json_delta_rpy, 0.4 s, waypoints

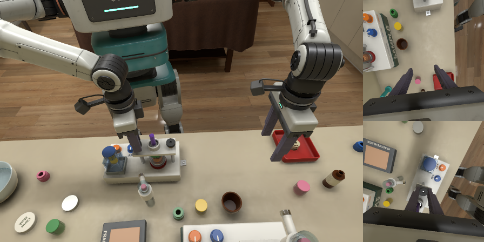R 445 -41 160, 0 0 -100, -100 -1 0, 27. L 573 324 197, 0 0 -100, -98 21 0, 72. Base. Camera 819 29 663, -64 13 -76, 24 97 -4

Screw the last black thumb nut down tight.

{"right": {"position": {"x": 0.2, "y": -0.2, "z": 0.0}, "rotation": {"roll": 0.1, "pitch": 0.0, "yaw": -0.3}, "grip": 0.33}, "left": {"position": {"x": 0.1, "y": 0.1, "z": -0.2}, "rotation": {"roll": -0.5, "pitch": 0.1, "yaw": 0.0}}, "base": {"forward": -0.5, "left": 0.1, "turn_left": 0.0}}
